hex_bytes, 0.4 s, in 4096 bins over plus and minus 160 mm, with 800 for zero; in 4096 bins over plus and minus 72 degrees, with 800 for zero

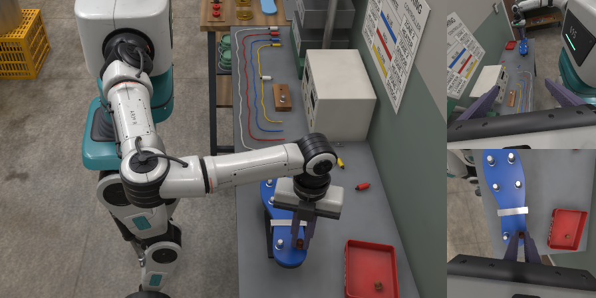R 166 856 622, 0 100 0, 97 0 -24, 14. L 24 594 1314, 24 66 -72, -97 11 -22, 128. Base. Camera 956, 0 69 73, 100 0 0

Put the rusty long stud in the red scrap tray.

80B7F87F17FC7F92FBFFB800800800800800800000800800800
